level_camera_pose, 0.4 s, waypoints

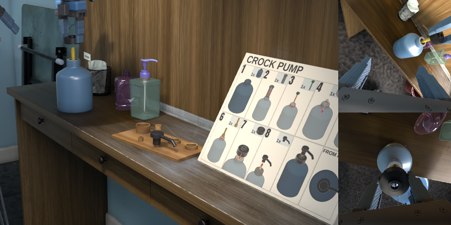R -317 242 1762, 0 100 0, 84 0 -54, 54. L -519 219 1678, 49 76 42, 87 -39 -30, 94. Base. Camera 483, 0 27 96, 100 -1 0
R421560690500600500584500446054 L370555669549576542587461470094 B500500500

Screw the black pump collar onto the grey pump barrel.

R421567691500600500584500446043
